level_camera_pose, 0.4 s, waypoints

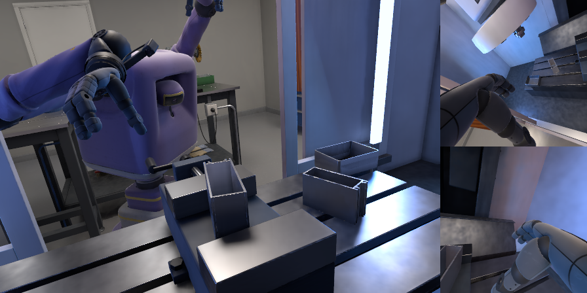R -157 85 377, 36 83 -42, -34 -31 -89, 83, tips 17 -11 104, 26 92 107, 7 92 107. L -37 -124 910, 0 100 0, -93 0 38, 83, tips 17 11 104, 26 -92 107, 7 -92 107. Camera 336, -4 33 94, 99 11 0
R461521344536583458466469411083t500500500i500500500m500500500 L491469477500600500407500538083t500500500i500500500m500500500

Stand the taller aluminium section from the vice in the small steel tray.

R469519344537580453468464413083
